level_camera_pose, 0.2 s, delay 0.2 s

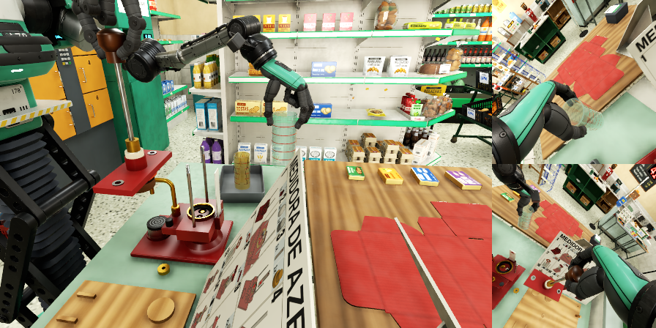R -178 9 402, 0 100 0, 99 0 -16, 19, tips 15 29 124, 23 62 125, 6 63 125, -10 43 56, -22 42 51. L 92 173 615, 1 100 0, -94 1 34, 50, tips 15 -8 125, 24 -74 125, 6 -74 125, -10 -42 56, -22 -42 51. Camera 1255, -1 41 91, 100 1 0
R455502350500600500599500484019t500500500i500500500m500500500r500500500l500500500 L523543404501600500406501534050t500500500i500500500m500500500r500500500l500500500

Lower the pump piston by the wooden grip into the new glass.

R455502351500600500599500484003t500510497i499494498m500493497l501499500 L519539403501600500408501540035t500481498i499510498m500510497
